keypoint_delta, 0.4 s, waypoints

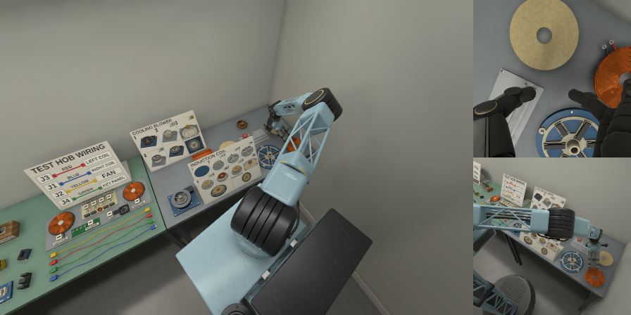R 284 1063 975, 12 98 18, 81 1 -59, 58, tips 0 -41 165, 30 124 157, 0 40 168, -30 125 157. Base. Camera 1133, 0 82 57, 100 0 0

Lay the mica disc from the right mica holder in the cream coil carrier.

R520503539470496523536496502t500482511i500500500m500517510r500500500 B500500500
